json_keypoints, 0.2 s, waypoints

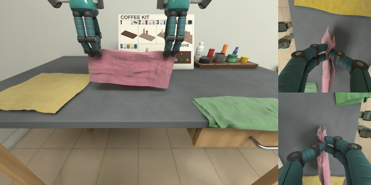R 542 -90 996, -1 0 -100, -100 -1 1, 0, tips 0 -6 143, 12 6 145, -12 6 145. L 531 129 996, 1 0 -100, 100 1 1, 0, tips 0 16 144, 12 -1 145, -12 1 145. Base. Head 0 32. Camera 198 0 1062, 85 0 -52, 0 -100 0
{"right": {"points": [543.1, -90.1, 1116.3, 552.0, -89.5, 996.3, 532.0, -89.6, 996.4], "thumb": [0.0, -5.7, 143.0], "index": [11.5, 6.5, 145.0], "middle": [-11.5, 6.1, 145.1]}, "left": {"points": [530.1, 128.9, 1116.0, 541.0, 129.4, 996.1, 521.0, 129.3, 995.9], "thumb": [0.0, 15.7, 143.6], "index": [11.5, -0.7, 144.7], "middle": [-11.5, 0.6, 144.5]}, "base": [0.0, 0.0, 0.000], "head": [0.002, 0.551]}

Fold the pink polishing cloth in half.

{"right": {"points": [543.4, -90.0, 1115.9, 552.2, -89.4, 995.8, 532.2, -89.6, 996.0], "thumb": [0.0, 12.2, 132.9], "index": [11.5, -8.5, 137.8], "middle": [-11.5, -8.8, 137.9]}, "left": {"points": [530.1, 128.9, 1115.7, 541.0, 129.4, 995.8, 521.0, 129.2, 995.6], "thumb": [0.0, -3.4, 134.6], "index": [11.5, 13.2, 137.6], "middle": [-11.5, 14.1, 137.2]}, "base": [0.0, -0.2, 0.000]}
